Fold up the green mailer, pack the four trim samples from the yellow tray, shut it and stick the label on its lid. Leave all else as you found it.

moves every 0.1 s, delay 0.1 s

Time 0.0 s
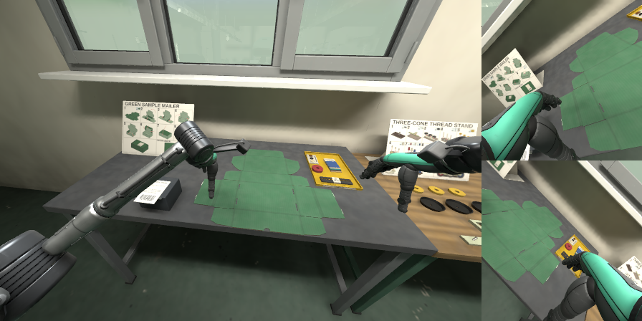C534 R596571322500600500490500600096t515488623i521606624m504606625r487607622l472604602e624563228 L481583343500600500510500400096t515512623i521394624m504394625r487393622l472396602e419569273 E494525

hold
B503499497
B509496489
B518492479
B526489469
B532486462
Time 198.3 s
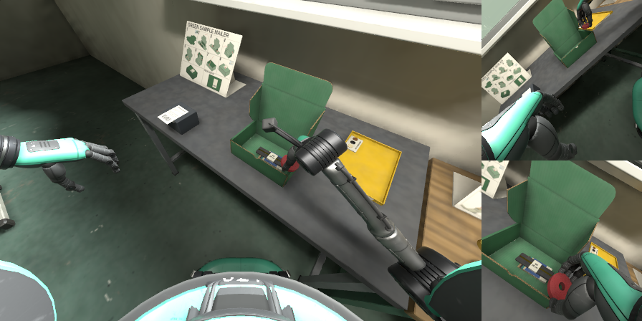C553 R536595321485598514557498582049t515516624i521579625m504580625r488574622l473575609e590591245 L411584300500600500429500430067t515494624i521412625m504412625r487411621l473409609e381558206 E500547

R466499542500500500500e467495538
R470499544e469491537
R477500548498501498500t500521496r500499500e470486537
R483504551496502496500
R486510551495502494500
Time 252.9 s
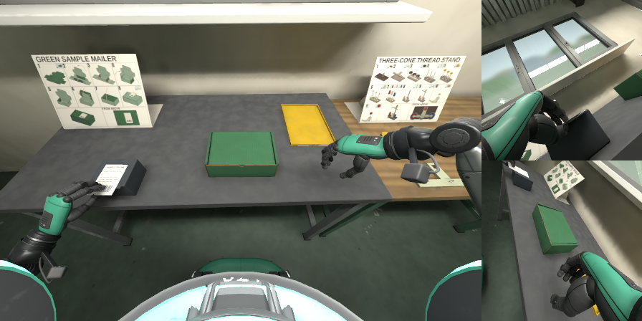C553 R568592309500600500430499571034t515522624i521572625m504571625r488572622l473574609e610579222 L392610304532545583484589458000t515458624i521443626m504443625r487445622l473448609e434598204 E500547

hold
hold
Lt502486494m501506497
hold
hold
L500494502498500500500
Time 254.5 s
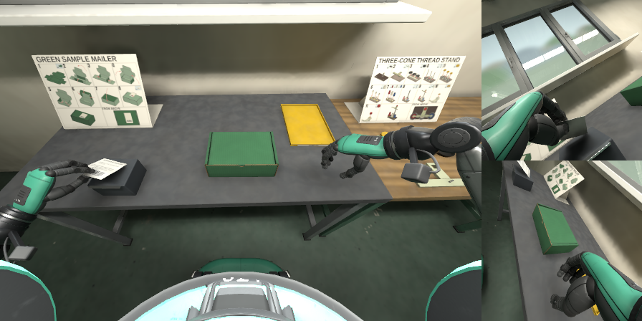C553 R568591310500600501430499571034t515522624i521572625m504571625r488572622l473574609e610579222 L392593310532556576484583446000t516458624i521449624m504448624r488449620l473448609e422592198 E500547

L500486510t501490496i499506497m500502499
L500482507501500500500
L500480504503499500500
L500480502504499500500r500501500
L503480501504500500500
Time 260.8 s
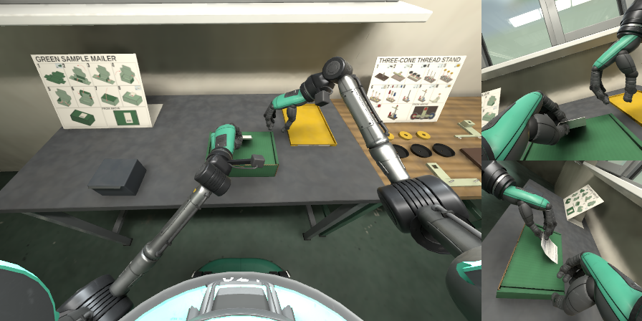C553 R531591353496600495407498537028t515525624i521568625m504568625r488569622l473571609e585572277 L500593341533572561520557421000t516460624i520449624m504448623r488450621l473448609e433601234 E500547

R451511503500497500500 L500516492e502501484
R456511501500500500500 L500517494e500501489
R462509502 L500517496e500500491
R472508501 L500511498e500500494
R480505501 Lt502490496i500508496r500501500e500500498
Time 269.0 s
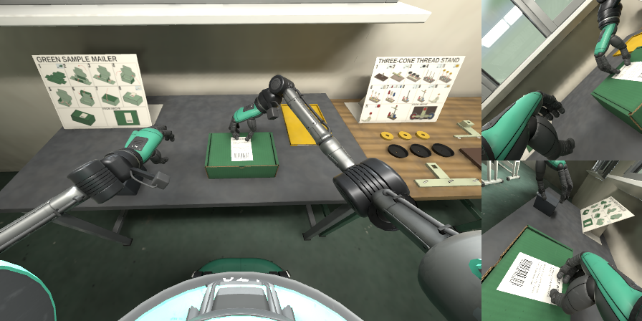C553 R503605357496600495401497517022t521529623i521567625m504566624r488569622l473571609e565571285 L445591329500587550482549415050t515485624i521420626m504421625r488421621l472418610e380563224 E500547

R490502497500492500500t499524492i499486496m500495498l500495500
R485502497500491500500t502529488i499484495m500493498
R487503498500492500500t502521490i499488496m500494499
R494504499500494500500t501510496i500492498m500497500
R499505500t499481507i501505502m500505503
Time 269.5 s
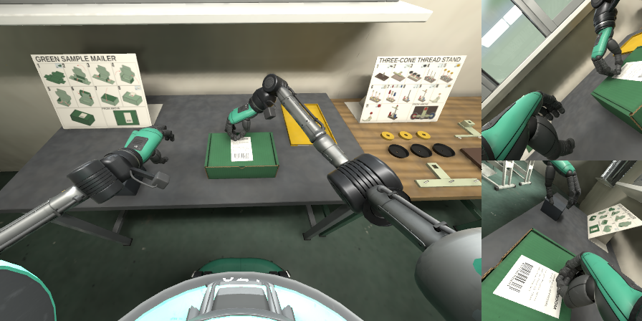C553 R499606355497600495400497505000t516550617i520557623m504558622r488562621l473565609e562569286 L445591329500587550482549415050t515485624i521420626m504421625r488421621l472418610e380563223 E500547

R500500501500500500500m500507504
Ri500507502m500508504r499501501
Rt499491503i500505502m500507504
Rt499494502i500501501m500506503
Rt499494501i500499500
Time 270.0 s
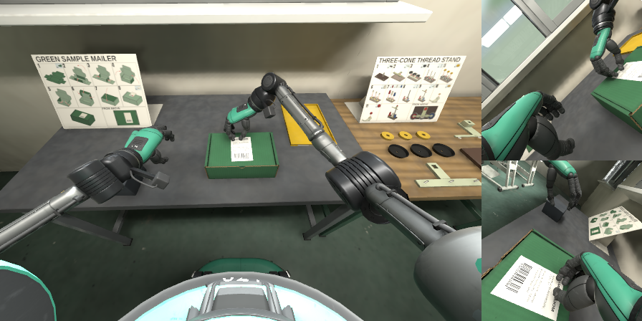C553 R499605356497600496400497503013t516535624i521563625m504561625r487563622l473565609e561568287 L445591329500587550482549415050t515485624i521420626m504421625r488421621l472418610e380563223 E500547

Rt499494501
R501505498m500505502
R501507496499499500500
R501508489t499496501
R501508482
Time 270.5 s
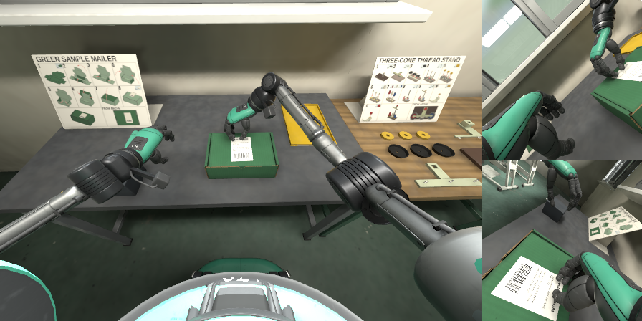C553 R498605355497600496400497503016t515531624i521562625m504562625r487563622l473565609e561569287 L445591329500587550482549415050t515485624i521420626m504421625r488421621l472418610e380563223 E500547

R502509477498500499500
R503509476t504496501
R503509476
R503509477t504498500
R502509477t505498500m500502501
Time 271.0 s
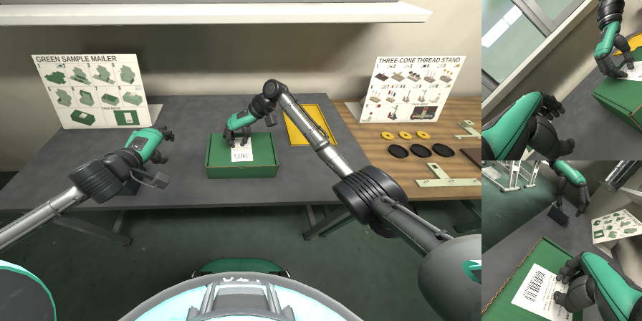C553 R499605345497600496400497502019t512529625i521562625m504564626r487563622l473565609e567576280 L445591329500587550482549415050t515485624i521420626m504421625r488421621l472418610e380563223 E500547

R502509476t505499500
R502508476t505499501m500502501
R503508476m500502502
R502508477t504499501
R502508478m500501502
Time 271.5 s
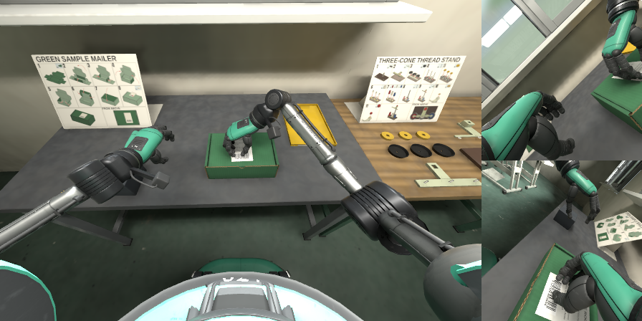C553 R499606336497600496400497503017t515531624i521562625m504563625r487563622l473565609e572580275 L445591329500587550482549415050t515485624i521420626m504421625r488421621l472418610e380563223 E500547

R502508484t503499501
hold
hold
hold
R501495497t502498500 L497498499t500504500i500497500m500496500r500496500l500496500
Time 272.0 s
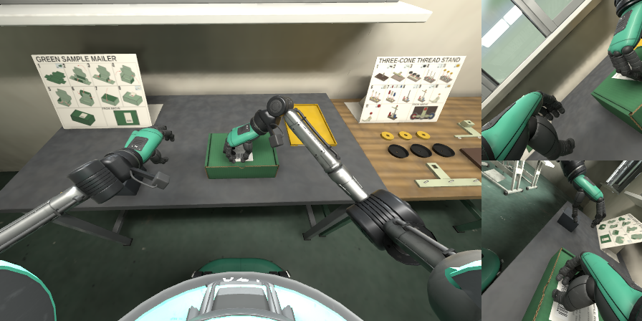C553 R499606330497600496400497503016t516532625i521562625m504562625r487563622l473565609e574582272 L445591329500587550482549415050t515485624i521420626m504421625r488421621l472418610e380563223 E500547

R504483497t502496500i500502500m500505501r501502499l500502500 L494497497t500509500i500491500m500491500r500490500l500491499
R520475495t499491500i500508500m500511500r501507499l500508500 L492497496t500514500i500486500m500486500r500486500l500488497
R538476492t498488500i500513500m500512499r501510500l500512500 L492497496t500517500i500483500m500484500r500483500l500487495
R550480490t498485500i500516500m500514499r500512500l500516500 L493497497t500517499i500484499m500483500r500484500l500487494
R552481490t498484499i500517500m500515499r500513501l500517500 L493496497t500513499i500489499m500487500r500491500l500490495
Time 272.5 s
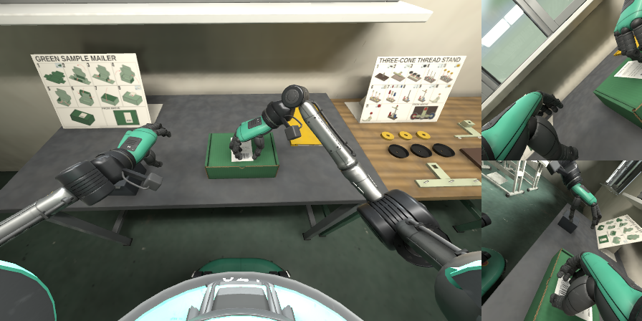C553 R509597327497600495400497503037t516521625i521572625m504574626r488571622l473574609e579581271 L442589328500587550482549415084t515502624i521403626m504404625r487403622l472403606e379559220 E500547

R549485489500505499500t499482499i500518500m500516499r500515501l500516499 L493497497i500494499r500494500
R545490487500511499500t500482500i500517500m500517500r500517500l500514496 L493498497r500496500
R542495486500516499500t501484500i500516500m500517500r500522499l500511495 L493498498
R541498486500518499500t500486499i500511500m500515500r500515499 L493497498
R539499487500519498500i500507499r500510499 L494497498
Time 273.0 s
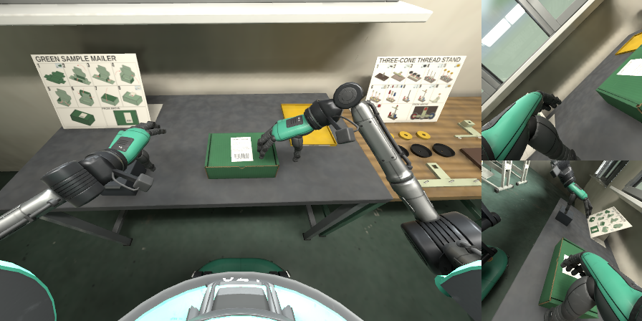C553 R534592321497600496403498522095t515492624i521602625m504602626r488601622l473596606e599579256 L438588327500587550482549415096t515512623i521394624m504394625r487393622l472396602e378556216 E500547

R539500487500519498500i500504499r500506500l499506497 L494498497
R538499487501519498500l499506497e523495462
R539499487501518498500t500499500l499506497 Le499497499
R539499487501518499500l499505497
R538500488500518499500
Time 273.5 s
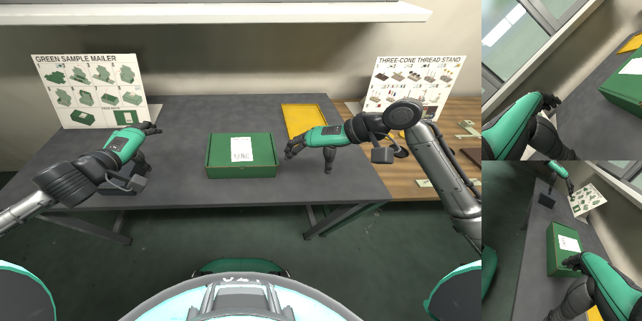C553 R552591315499600499413499550096t515488623i521604625m504606625r488607622l473602604e609578240 L436588326500587550482549415096t515512623i521394624m504394625r487393622l472396602e378556214 E500547

R534500488500517498500
R529499490500514498500
R523499492500511499500
R517500495500508499500
R509500497
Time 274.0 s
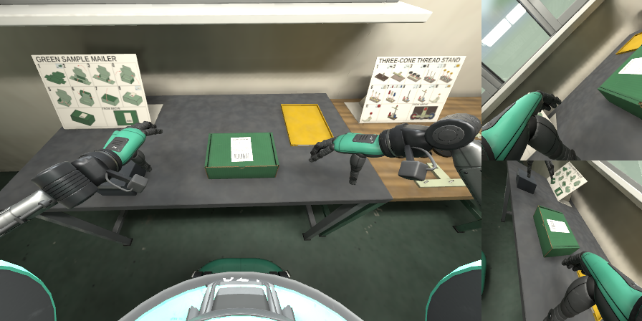C553 R567591310499600500429500570096t515488623i521604625m504606625r488607622l473601604e612576224 L436588326500587550482549415096t515512623i521394624m504394625r487393622l472396602e378555215 E500547

R503500499
hold
hold
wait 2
R499500500 L501500500
hold
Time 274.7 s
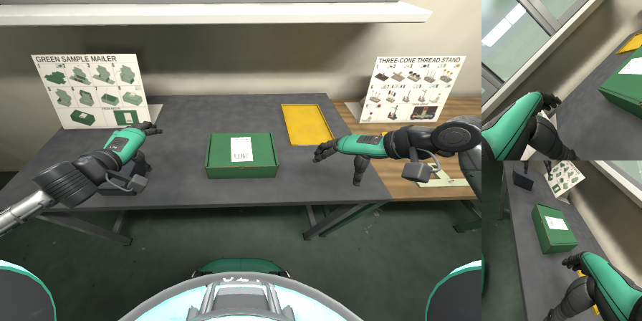C553 R568591309500600500430501571096t515488623i521604625m504606625r488607622l473601604e612576222 L436588326500587550482549415096t515512623i521394624m504394625r487393622l472396602e378555215 E500547

hold
hold
hold
hold
hold
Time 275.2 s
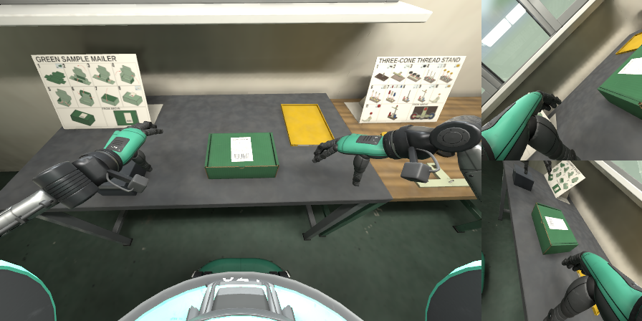C553 R568591309500600500430501571096t515488623i521604625m504606625r488607622l473601604e612576222 L437588326500587550482549415096t515512623i521394624m504394625r487393622l472396602e378555215 E500547

hold
hold
hold
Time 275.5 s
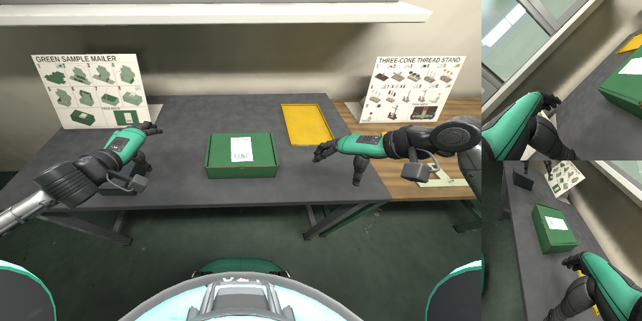C553 R568591309500600500430501571096t515488623i521604625m504606625r488607622l473601604e612576222 L437588326500587550482549415096t515512623i521394624m504394625r487393622l472396602e378555215 E500547

hold
hold
hold
hold
hold
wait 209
done
